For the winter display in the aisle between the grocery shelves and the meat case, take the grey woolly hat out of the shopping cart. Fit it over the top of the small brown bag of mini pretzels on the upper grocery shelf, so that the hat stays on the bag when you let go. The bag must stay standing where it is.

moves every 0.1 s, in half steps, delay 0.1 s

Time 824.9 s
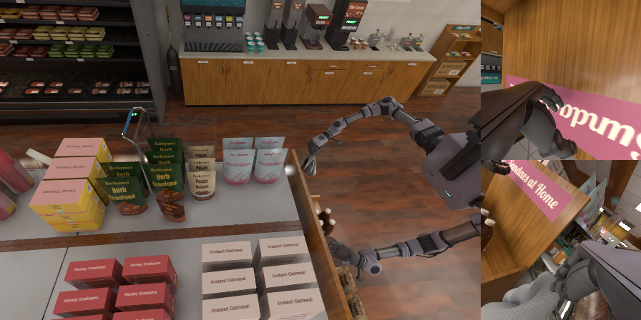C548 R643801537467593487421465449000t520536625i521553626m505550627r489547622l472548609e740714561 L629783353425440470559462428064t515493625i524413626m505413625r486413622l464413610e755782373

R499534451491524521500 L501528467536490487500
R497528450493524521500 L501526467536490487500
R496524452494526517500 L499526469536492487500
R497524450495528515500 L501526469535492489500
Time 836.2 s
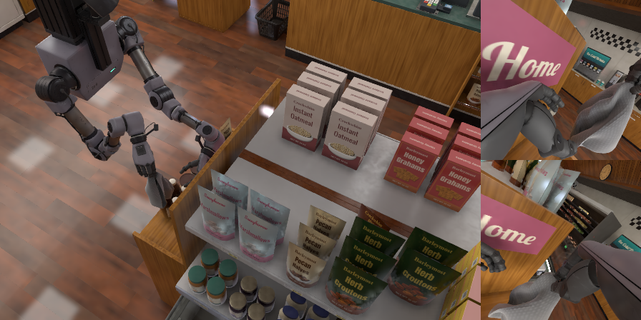C552 R409844499507598481535480408000t518536625i521552626m505550627r489547622l472548609e344863546 L437873512418547468464500593064t515493625i524413626m505413625r486413622l464413610e407837600

hold
hold
hold
hold
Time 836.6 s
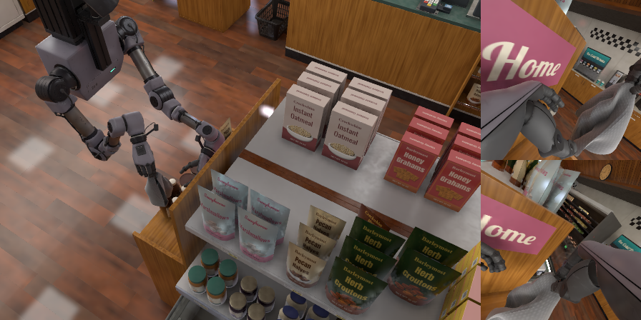C552 R409844499507598481535480408000t518536625i521552626m505550627r489547622l472548609e344863546 L437873512418547468464500593064t515493625i524413626m505413625r486413622l464413610e407837600

hold
hold
hold
hold
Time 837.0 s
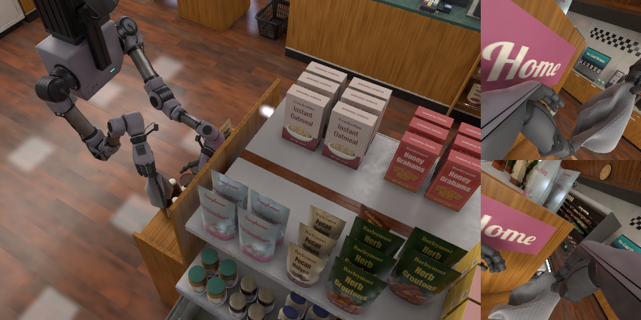C552 R409844499507598481535480408000t518536625i521552626m505550627r489547622l472548609e344863546 L437873512418547468464500593064t515493625i524413626m505413625r486413622l464413610e407837600

hold
hold
hold
hold
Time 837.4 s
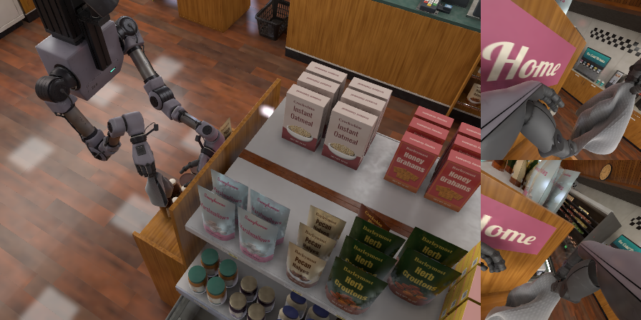C552 R409844499507598481535480408000t518536625i521552626m505550627r489547622l472548609e344863546 L437873512418547468464500593064t515493625i524413626m505413625r486413622l464413610e407837600

hold
hold
hold
hold
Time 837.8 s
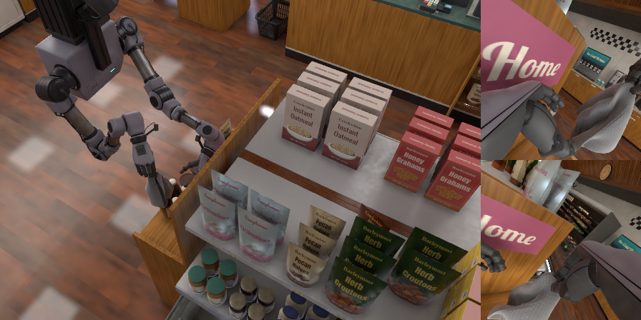C552 R409844499507598481535480408000t518536625i521552626m505550627r489547622l472548609e344863546 L437873512418547468464500593064t515493625i524413626m505413625r486413622l464413610e407837600

hold
hold
hold
hold
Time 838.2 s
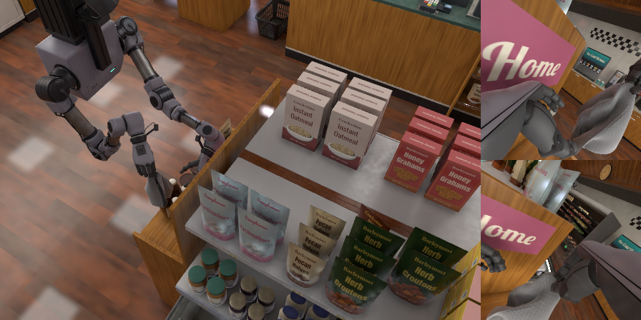C552 R409844499507598481535480408000t518536625i521552626m505550627r489547622l472548609e344863546 L437873512418547468464500593064t515493625i524413626m505413625r486413622l464413610e407837600

hold
hold
hold
hold
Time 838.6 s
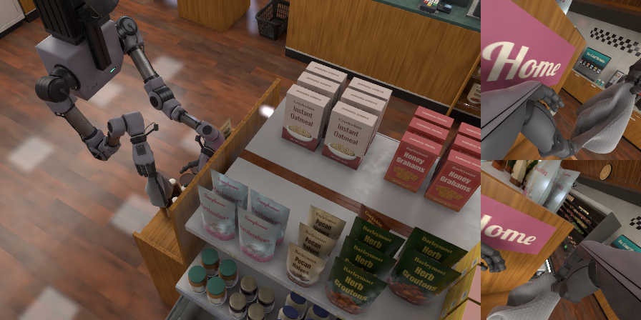C552 R409844499507598481535480408000t518536625i521552626m505550627r489547622l472548609e344863546 L437873512418547468464500593064t515493625i524413626m505413625r486413622l464413610e407837600

hold
hold
hold
hold
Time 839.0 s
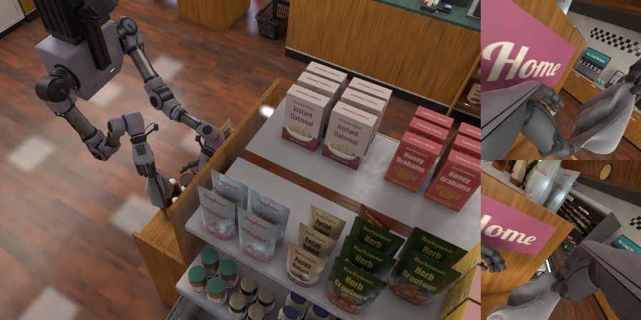C552 R409844499507598481535480408000t518536625i521552626m505550627r489547622l472548609e344863546 L437873512418547468464500593064t515493625i524413626m505413625r486413622l464413610e407837600

hold
hold
hold
hold
